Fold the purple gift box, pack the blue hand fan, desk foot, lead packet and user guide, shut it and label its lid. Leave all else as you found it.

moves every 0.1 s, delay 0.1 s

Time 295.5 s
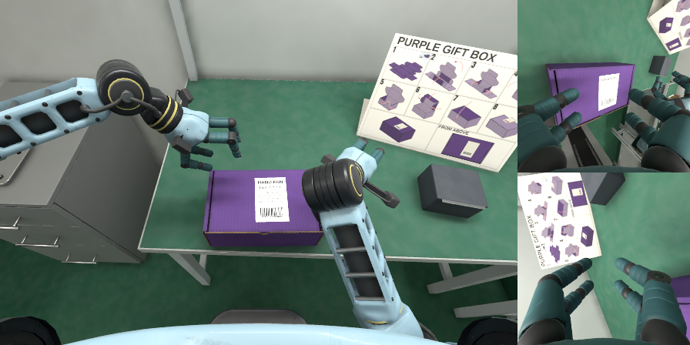C558 R552615324552562559460579453030t519477631i519523631m481523631r481477631e555621234 L479609326557582505582443504060t519538620i519462620m481462620r481538620e387564277 E500557

hold
hold
R501500498 L502500500
hold
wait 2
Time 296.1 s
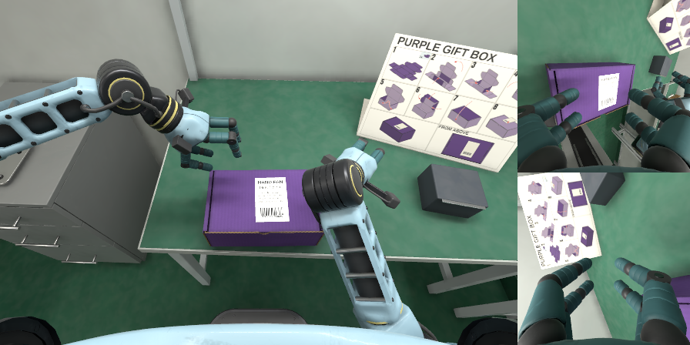C558 R552615324552562559460579453030t519477631i519523631m481523631r481477631e556621234 L479609326557582505582443504060t519538620i519462620m481462620r481538620e387564277 E500557

hold
L514506490500501500500
L528514481500502500500
L542521472
L548523469500502500500
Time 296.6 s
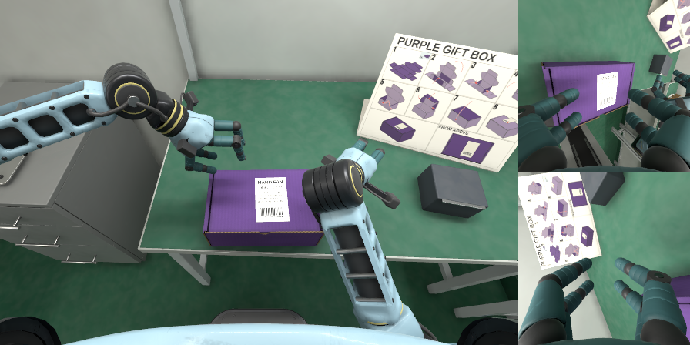C558 R552615324552562559460579453030t519477631i519523631m481523631r481477631e556621234 L483611324557582505582443503060t519538620i519462620m481462620r481538620e389565278 E500557

L551524467501502500500
L551525467501503500500
L548525470
L543525474500502499500
